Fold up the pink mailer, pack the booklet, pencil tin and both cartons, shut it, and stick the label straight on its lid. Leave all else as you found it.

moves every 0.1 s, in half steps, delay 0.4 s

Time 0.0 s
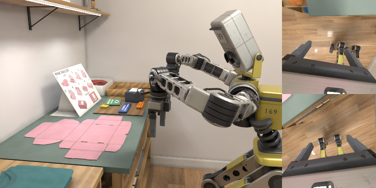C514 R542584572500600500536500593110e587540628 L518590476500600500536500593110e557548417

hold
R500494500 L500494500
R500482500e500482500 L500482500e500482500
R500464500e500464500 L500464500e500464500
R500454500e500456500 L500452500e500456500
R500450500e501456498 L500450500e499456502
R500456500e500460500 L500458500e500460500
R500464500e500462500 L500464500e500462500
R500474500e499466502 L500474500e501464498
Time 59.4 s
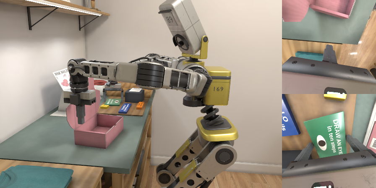C514 R452617665500600500400500502110e522544665 L443582475500600500597500474000e507529441

hold
R500492500e498492499
R500446500e506472502
R501398496e513458506 Le502492501
R507390482500502500500e513458506
R509410463500504500500
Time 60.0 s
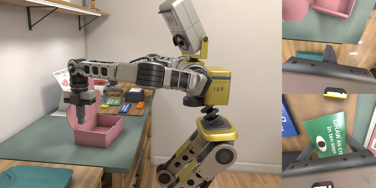C514 R452617665500600500400500502104e522543665 L443582475500600500597500474000e507529441

R515444433500506500500
R522472405500508500500
R526490388500508500500
R529498380498510499500e484486488
R530500376498510499500e481480482
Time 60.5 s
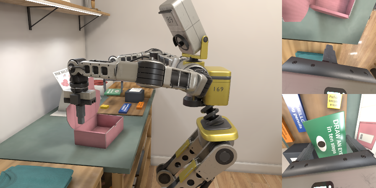C514 R454594659499600500400499504104e526534667 L443582475500600500597500474000e508528442

R530500376498510499500e472482475
R530502376498510499500e464486468
R529500377500510500500e457486461
R529502377500510500500e453484453
R529502377498510499500e449482442
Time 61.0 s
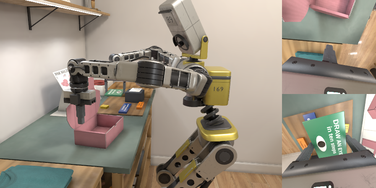C514 R461592627500600500401500513104e522530663 L444582475500600500597500474000e508528442

R525500376498510499500
R519500377499508502500
R503502377499506502500
R487504379498504499500e449496398
R473504381e455500390
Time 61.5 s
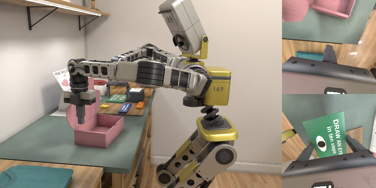C514 R469592593500600501403500522104e508525648 L443582475500600500597500474000e508528442

R464506382e463510386
R460508381e471520382
R457510384e482524378
R456514388
R457518397
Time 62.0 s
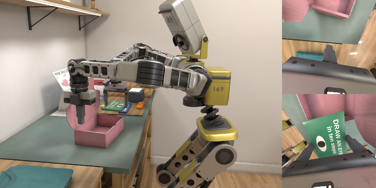C514 R466593559501600500404501526104e495526620 L443582475500600500597500474000e508528442

R468512434
R488504477
R494500501
hold
R499502502
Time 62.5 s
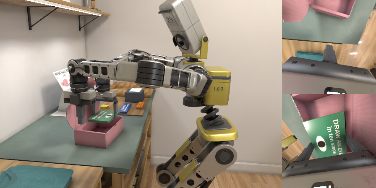C514 R455597529501600500404501526104e493534588 L443582475500600500597500474000e508528442

R498528503
R495564503
R496582502e498542493
R497582500e500540490
R500560500
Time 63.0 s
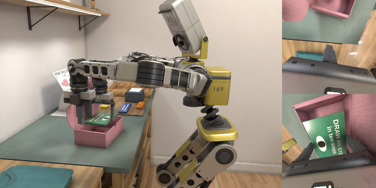C514 R454598528500600500404500526104e493536588 L443582475500600500597500474000e508528442

R500534500
R500514500
hold
hold
R500502500500500500510
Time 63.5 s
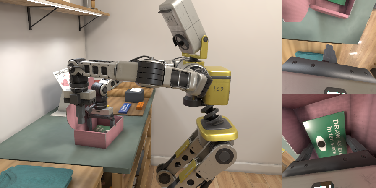C514 R453618528500600500404500526104e493546586 L443582475500600500597500474000e508527442

hold
hold
hold
R500478500
R502428501
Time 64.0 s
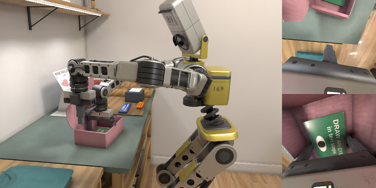C514 R453619528500600500404500526110e493546586 L444582475500600500597500474000e508527442

R504392508e498436522
R511394524e498430537
R520420549e497442564
R530454581e498454596
R539480605e505466622
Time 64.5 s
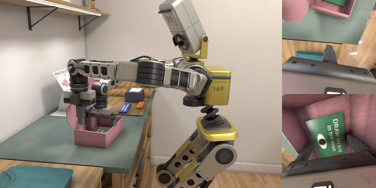C514 R453608528500600500404500526110e492538589 L443582475500600500597500474000e508528442

R544492617e514474627
R543498622e525482625
R542500623e536488621
R537500627501498498500e546496619
R528502628501494498500e554502612
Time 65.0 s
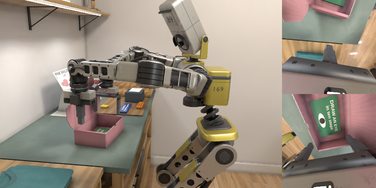C514 R461593548499600500404499526110e494526616 L443582475500600500597500474000e508528442

R520502629501492498485e562510606
R516504631501490498500e567514595
R512508632501490498480e574518587
R510510631501490498500e579524581
R512512630501490498500e579526568
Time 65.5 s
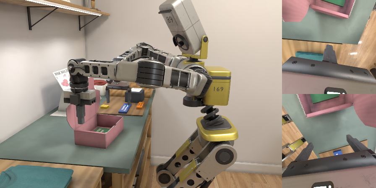C514 R471592582499600499403499524109e508525648 L443582475500600500597500474000e508528442

R511516627501490498500e579524558
R507514606501490498500
R505508558
R502502517
R499500502502500501500
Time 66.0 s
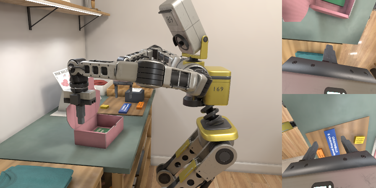C514 R475595618500600499401500514076e530531668 L444582475500600500597500474000e508528442

hold
hold
R499536502500502500500
R496572505
R496588505500502500500
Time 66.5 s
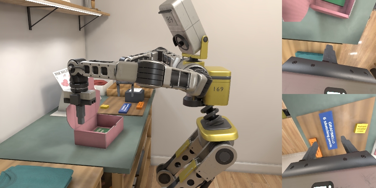C514 R476596629500600500401500510076e534533671 L443582475500600500597500474000e508528442

R498582503500502500500
R500556503
R500528500
R500512500
R500504500500500500464
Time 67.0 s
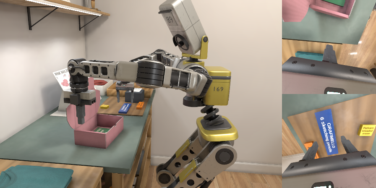C514 R475611630500600500401500512076e532539671 L443582475500600500597500474000e508528442

hold
hold
hold
R500490500
R500442500e509476502
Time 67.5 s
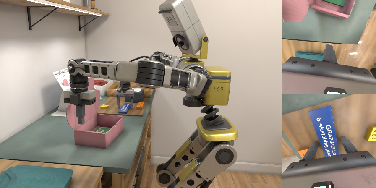C514 R475617630500600500401500512058e531540670 L443582475500600500597500474000e508528442

R498394496e513464503
R499390479500502500500e507462498
R499412456500504500500
R496446422501506498500
R494474393500508500500
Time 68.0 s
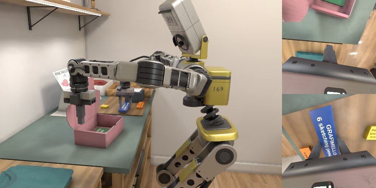C514 R475609630500600500401500512051e533536671 L443582475500600500597500474000e507527442

R493494377500510500500
R494500370500510500500e423474430
R493502369498510499500e423476418
R490504369497510500500e427486408
R483504371499506502500e433492401
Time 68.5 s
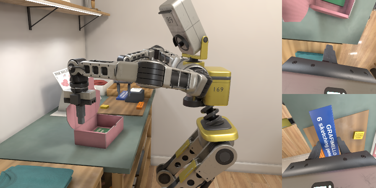C514 R474592611500600500402500518051e520528661 L443582475500600500597500474000e508528442

R474502372499504502500e439496390
R466504373e449502385
R460506373e458512379
R458508377e468520377
R455510380e479524373
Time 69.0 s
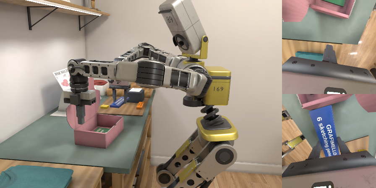C514 R470593574500600501403500525051e500524634 L443582475500600500597500474000e508527442

R453514386
R454518394
R468514428
R486506473
R493500499
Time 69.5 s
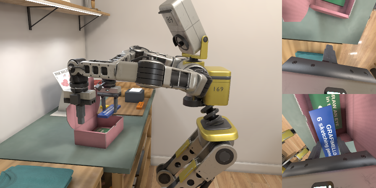C514 R459595540501600500404501526051e492530600 L443582475500600500597500474000e508527442

hold
hold
R498522503
R496552502
R496570502e498532493
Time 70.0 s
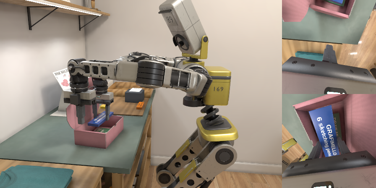C514 R454598528500600500404500526051e493535588 L443582475500600500597500474000e508528442

R497572500
R498556499
R500534500
R499514502
hold
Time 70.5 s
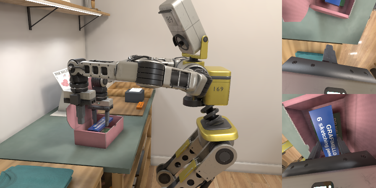C514 R453609528500600500404500526051e492541587 L443582475500600500597500474000e508527442

R500500500
hold
R500500500500500500510
R500500500500500500509
R500498500
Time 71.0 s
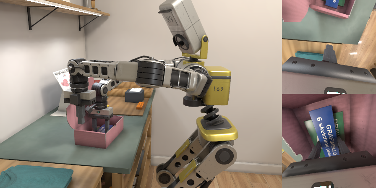C514 R453616528500600500404500526051e492544586 L443582475500600500597500474000e508527442

R502460501
R503408502
R511394522e498432534
R521414545e498436560
R528448577e499448591
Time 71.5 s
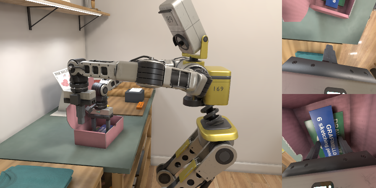C514 R453613528500600500404500526060e492543587 L443582475500600500597500474000e508527442

R537476604
R545492620
R548498626e524480630
R547500627e537486627
R550500627e547492620
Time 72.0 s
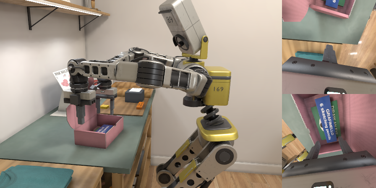C514 R459593544499600500404499526060e492527608 L443582475500600500597500474000e508528442

R550502627501496498500e558498616
R550502627501494498500e569504612
R550502627501494498500e580510608
R551502625501494498500e591518601
R551506625502494497500e600526593
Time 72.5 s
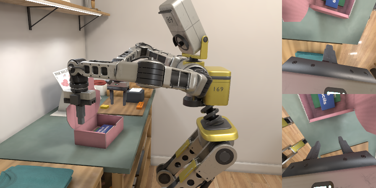C514 R473592578499600500403499525060e504524642 L443582475500600500597500474000e508528442

R551508625501492498500e612536584
R554510625501492498500e621546573
R554512625501494498500e624548556
R553514622501494498500
R552514618501492498500
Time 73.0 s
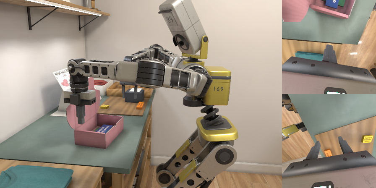C514 R486593612499600499402499519060e531530669 L443582475500600500597500474000e508527442

R537512586
R517508539
hold
hold
hold
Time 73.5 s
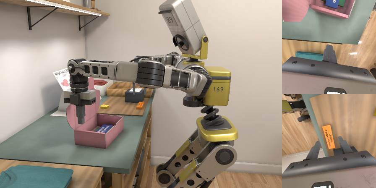C514 R500596642499600499401499514060e563544679 L444582475500600500597500474000e508528442

hold
R499536504501502498500
R497572507500504500500
R497586507500504500500
R498580506
R500556503
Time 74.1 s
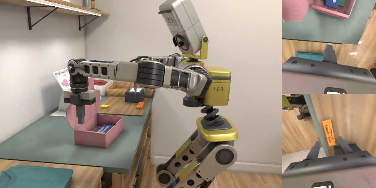C514 R500597643499600500401499514060e563545679 L444582475500600500597500474000e508528442

R500530500
R500512500
R500502500500500500464
hold
hold
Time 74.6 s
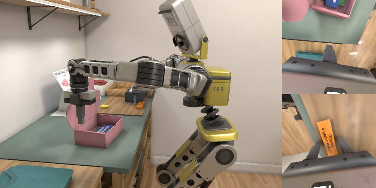C514 R500616645500600500401500516060e561546679 L443582475500600500597500474000e508528442

hold
R500490500
R500444500
R498398496
R492392481500502500500
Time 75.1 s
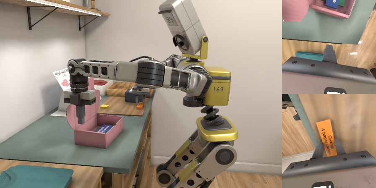C514 R500617645500600500401500516034e561546679 L443582475500600500597500474000e508528442

R484412462
R471446431498502499500
R461474405498504499500e404448479
R455492387500506500500e387444466
R451498382500506500500e381450451
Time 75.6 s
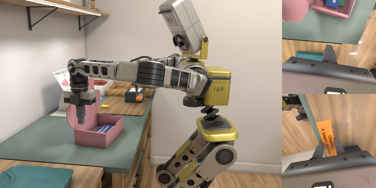C514 R499597642499600500401499517034e559543678 L444582475500600500597500474000e508528442

R451502379500506500500e380458435
R451502379499506502500e389466424
R451502379497506500500e398476416
R451502379497504500500e406484407
R452502377499504502500e416488400
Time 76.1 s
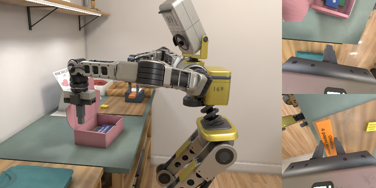C514 R487592614501600501402500521034e528529667 L443582475500600500597500474000e508528442

R453502376499504502500e427494393
R456504375e438500389
R458504377e448508386
R459504375e458512382
R459506375e469516378
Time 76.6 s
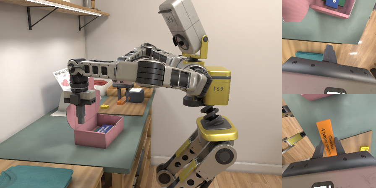C514 R473592581501600501403500526034e503525641 L443582475500600500597500474000e508528442

R458508377e480522371
R457510381e493528371
R461514395e502534379
R462516410e515534389
R466516427
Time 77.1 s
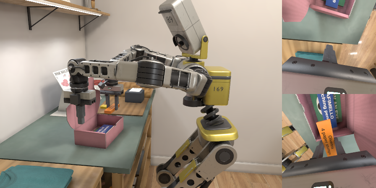C514 R462594547501600500403501526034e492529607 L443582475500600500597500474000e508528442

R480510458
R492502488
hold
hold
hold
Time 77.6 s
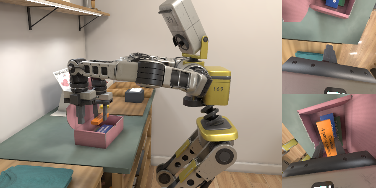C514 R453598521501600500403501526034e495537578 L443582475500600500597500474000e508528442

hold
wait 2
R499526502
R496550502
R496560502
R497556500
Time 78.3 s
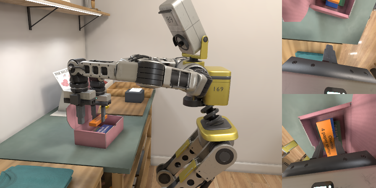C514 R452597521500600500403500526034e495537579 L443582475500600500597500474000e508528442

R499542502
R500524500
R500510500
hold
hold
